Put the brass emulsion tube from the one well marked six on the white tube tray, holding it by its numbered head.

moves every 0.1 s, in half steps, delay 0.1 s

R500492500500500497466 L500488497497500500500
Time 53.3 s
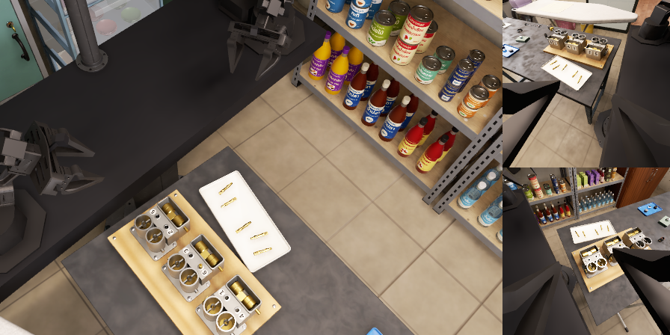C560 R448702365570567524546482413066 L519719440470556423417525550066

R504496496
R509500492
R517512480501496499500
R527526467504494502500
R544548453507492505500
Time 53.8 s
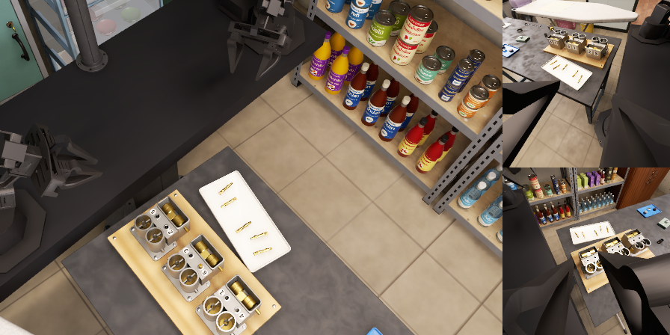C560 R449703364571566524547481414032 L519719440471557423417526550066

R558564439510492505500
R575580427512488505500
R588590413514488506500
R595594409514486506500
R597590410514488504500
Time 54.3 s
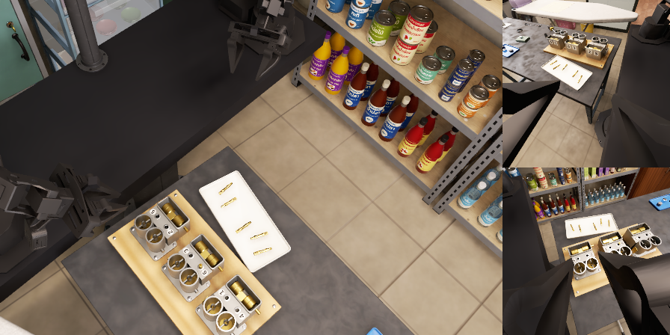C560 R461716353565568534556487418032 L519719440471557423418526550066

R596584419513488502500
R596584427513488502500
R590580438510488502500
R579574448508488503500
R569564463507490502500
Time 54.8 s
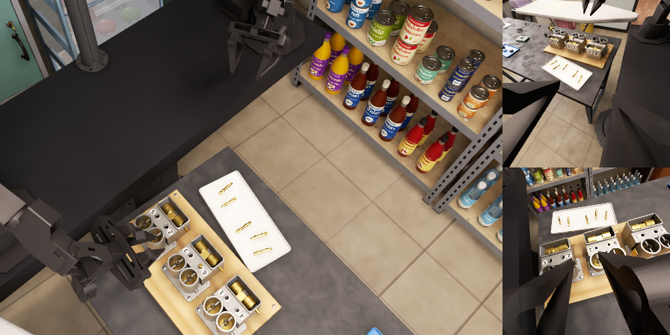C560 R478734339559567545564495423032 L519719440471557423418526550066

R559556473506492500500
R552546486504494499500
R544536495504494499500
R538524501
R531514502
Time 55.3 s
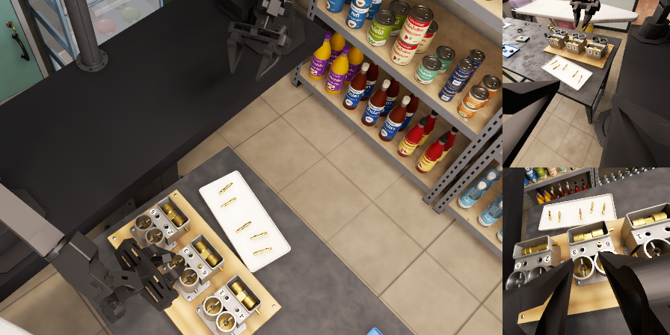C560 R487746336554567551568500427032 L519719440471557423418526550066

R525506501500498497500
hold
R516496499
hold
hold
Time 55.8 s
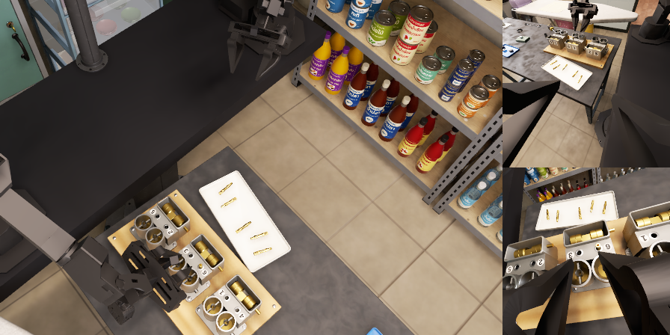C560 R489749336553567552569502427032 L519719440471557423418526550066

hold
R511490498497500494488
R516494497
R524500497499500493500
R533506497502500493500
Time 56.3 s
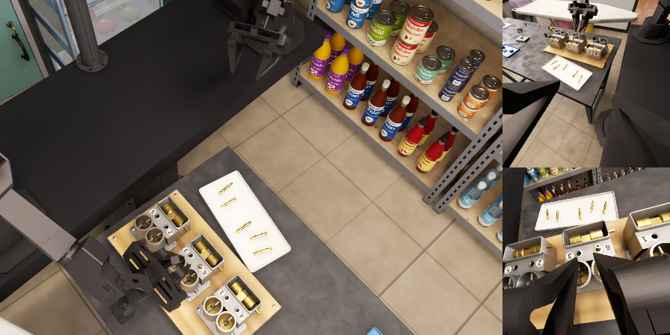C560 R490749337554567552569501428020 L519719440471557423418526550066

R541510498
R543512499503500492500
R541512501502500490500
R538510503
R535508503500500492500
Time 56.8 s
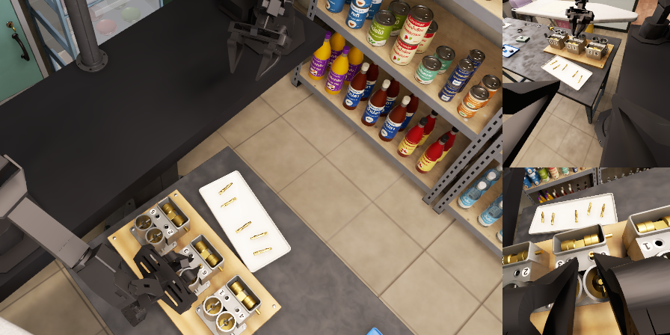C560 R495753337555564554569501428020 L519719440471557423418526550066

R528506504
R521502503
R517496501500500494500
hold
hold
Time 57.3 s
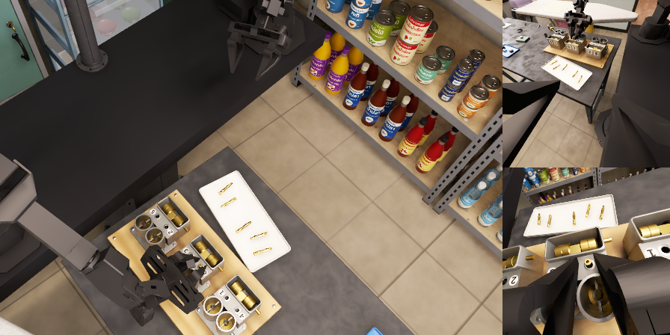C560 R498755338556562554569500428020 L519719440471557423418526550066

hold
R509492498499500496480
hold
R506494500
hold
R506490500
R510472496496500493500
R513454494493500490500
R515448492
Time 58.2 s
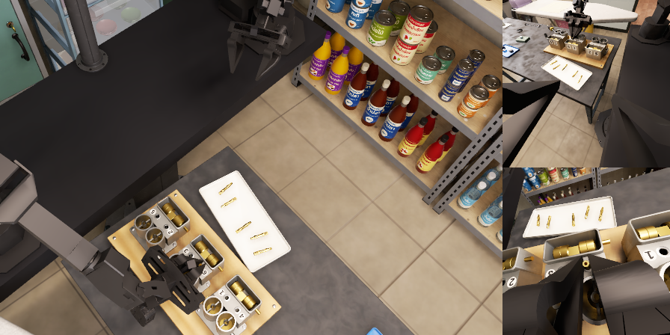C560 R499755338557562554569500428006 L519719440471557423418526550066

R515444492
R515438492
R513432491494500487500
R513420491
R513410491
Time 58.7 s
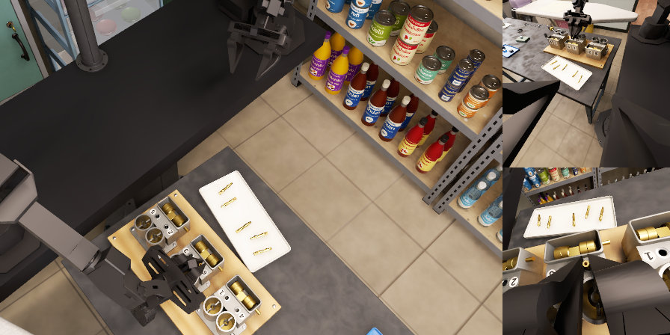C560 R499754338556562555570500428007 L519719440471557423418526550066

R513406491
R513402491
R512400492
R509402492
R505412493
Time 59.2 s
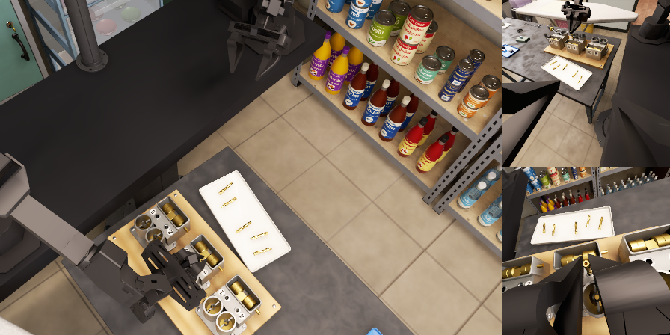C560 R499746337557562554569499428007 L519719440471557423418526550066

R503420495
hold
hold
R504448496
hold
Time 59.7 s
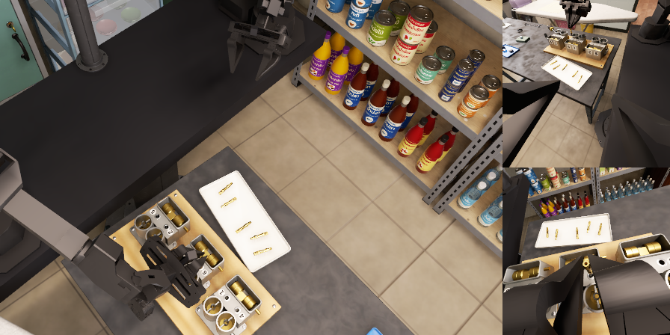C560 R499742337557562554569499428007 L519719440471557423418526550066

R504450496492500488500
R507448502484492482500
R511442509472482472500
R519438524451464455500
R528434537431450441500
R535438554414436432500
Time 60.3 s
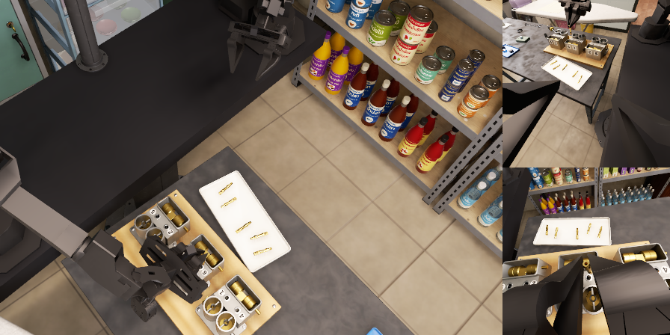C560 R500739339558562552576481438007 L519719440471557423418526550066

R540446569405428430500
R545458580397420431500
R549470585394418436500
R552482588393414441500
R552492588391412445500
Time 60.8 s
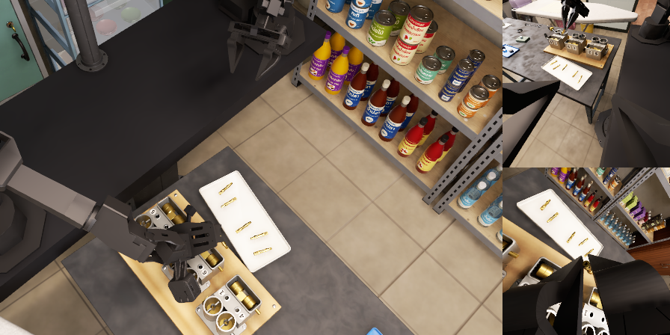C560 R507738350560567544574433500007 L519719440471557423418526550066

R553512589391408450500
R552538588392406460500
R547564582395404470500
R543576574401404479500
R536580561412410485500
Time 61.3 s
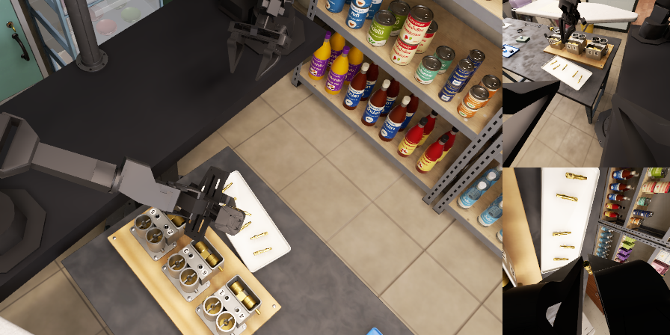C560 R515746368557577529520453586007 L519719440471557423418526550066

R533576548423420492500
R525560534439434495500
R519542521456450496500
R514522512473468497500
R511506506485480498500
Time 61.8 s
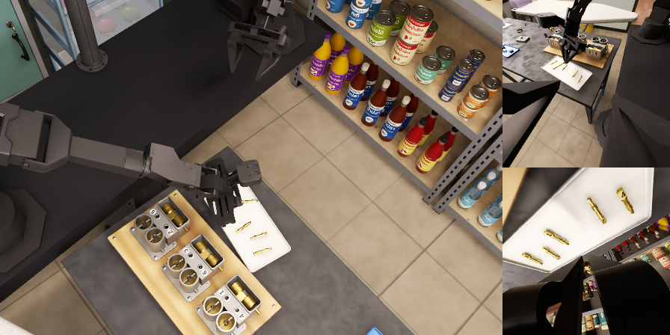C560 R518761376548586518473495596007 L519719440471557423418526550066

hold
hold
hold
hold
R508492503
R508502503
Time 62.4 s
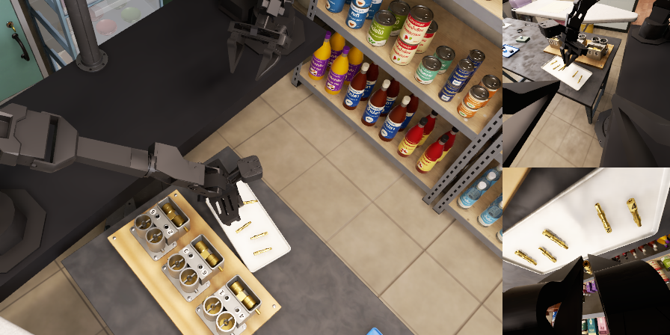C560 R519763376546587517468499595007 L519719440471557423418526550066

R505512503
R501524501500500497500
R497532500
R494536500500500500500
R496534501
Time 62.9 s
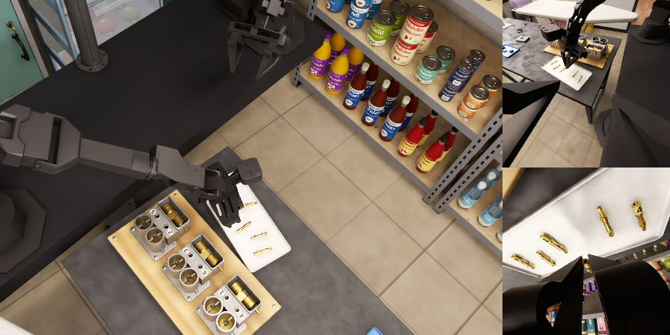C560 R519767376547587517468499595007 L519719440471557423418526550066

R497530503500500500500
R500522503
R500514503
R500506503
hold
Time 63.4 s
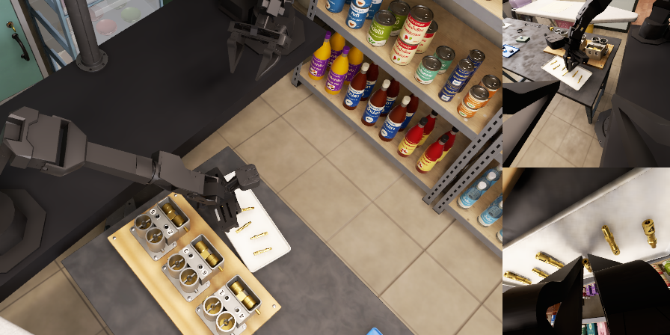C560 R518773376546587517468499595007 L519719440471557423418526550066

hold
R503490503500500497513
R505482503
R508474503500500494500
R507466505
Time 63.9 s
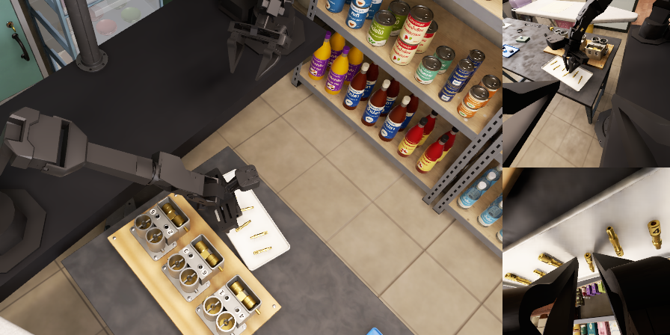C560 R518773376547587516468499595020 L519719440471557423418526550066

R510458505500498492500
R510448505499498490500
R510434508501498489500
R508416509
R508388506
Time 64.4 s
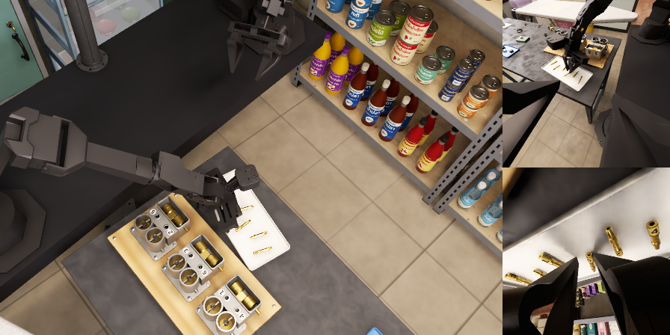C560 R518773376546587516468499595020 L519719440471557423418526550066

R507364502
R504348499
R500340497
R492346494
R485358492
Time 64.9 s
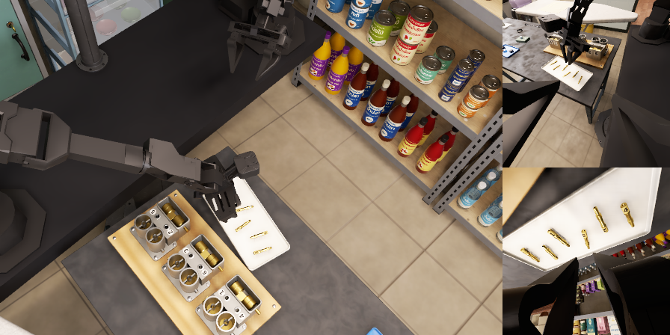C560 R515756376546587517467499595020 L519719440471557423418526550066

R482378489
R482398489
R486422491
hold
hold
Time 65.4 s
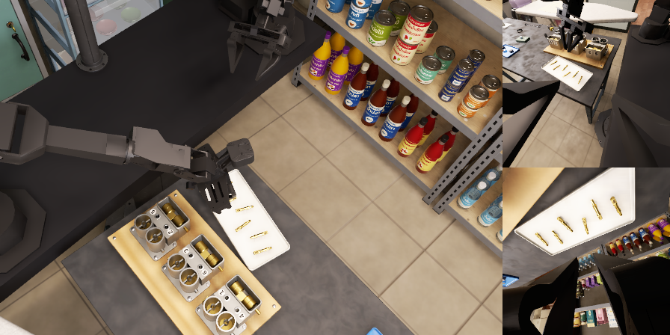C560 R512746375547586517467499594020 L519719440471557423418526550066

hold
R499456499
hold
hold
hold
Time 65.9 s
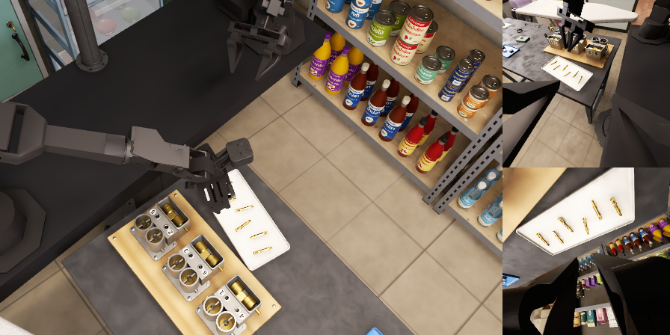C560 R512745375547586517467499594020 L519719440471557423418526550066

hold
hold
hold
hold
hold
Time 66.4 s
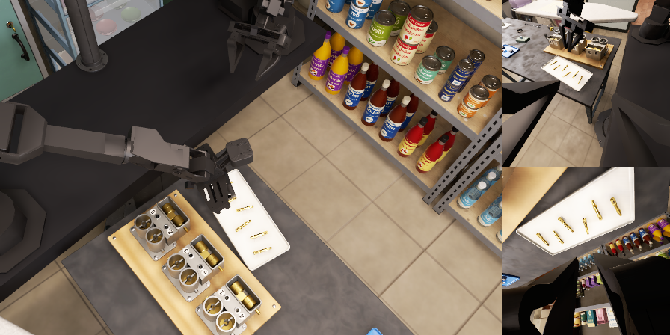C560 R512745375547586517467499594020 L519719440471557423418526550066

done
